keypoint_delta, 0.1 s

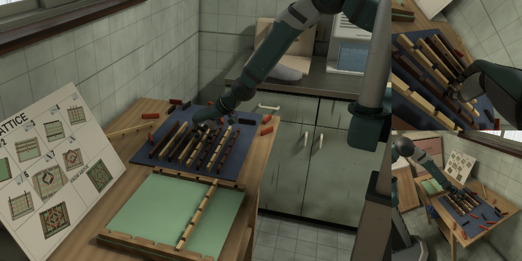R 33 629 1184, -2 98 17, -95 -7 31, 3, tips 15 33 124, 16 60 126, 7 43 74. Base. Camera 662, 1 45 89, 100 -1 0

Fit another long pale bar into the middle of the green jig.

R500500500496500501504500498t500505500i500494500m500500500 B500500500
